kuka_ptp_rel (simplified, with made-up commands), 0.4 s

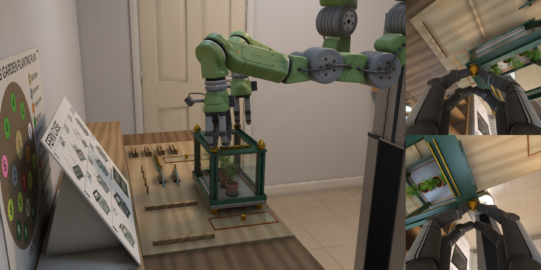R joints -18 -3 86 29 117 155 -117, 498 -46 226, -8 3 -100, -34 -94 0, 11, tips 18 -14 145, 18 13 145, -18 7 143, -18 -6 143. L joints -3 38 45 21 52 -140 118, 643 176 226, -7 3 -100, -48 -88 0, 11, tips 19 14 146, 18 -13 145, -18 -6 143, -18 6 143. Torso joints 844. Base. Camera 942 1194 550, -23 -93 -27, -97 24 -1

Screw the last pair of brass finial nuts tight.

R: PTP_REL {A1 0.21, A2 0.56, A3 -8.73, A4 12.25, A5 1.44, A6 0.53, A7 48.73}
R: GRIP(0.0)
R: SET_thumb({thumb_x 0.0, thumb_y 5.7, thumb_z -1.8})
R: SET_index({index_x 0.0, index_y -7.1, index_z -3.7})
R: SET_middle({middle_x 0.0, middle_y -7.1, middle_z -3.3})
R: SET_ring({ring_x 0.0, ring_y 8.4, ring_z -3.4})
L: PTP_REL {A1 -0.46, A2 -0.08, A3 -6.13, A4 9.08, A5 -3.27, A6 0.45, A7 -48.90}
L: GRIP(0.0)
L: SET_thumb({thumb_x 0.4, thumb_y -4.5, thumb_z -1.9})
L: SET_index({index_x 0.0, index_y 6.3, index_z -3.6})
L: SET_middle({middle_x 0.0, middle_y 6.0, middle_z -3.8})
L: SET_ring({ring_x 0.0, ring_y -6.0, ring_z -3.8})
SET_torso({t1 3.9})
